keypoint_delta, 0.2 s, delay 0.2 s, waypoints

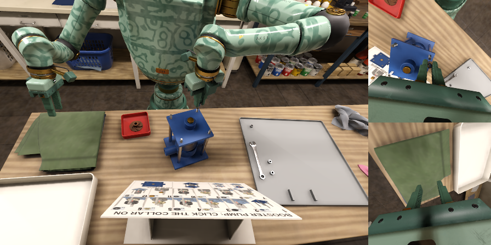R -413 489 387, -7 94 -33, 11 -33 -94, 38. L 88 430 404, 0 100 1, 87 -1 49, 12. Base. Camera 660, 6 81 59, 100 -8 0

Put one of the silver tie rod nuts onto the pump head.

R500499499500501501500501501 L499511502489500495510500506 B500499500
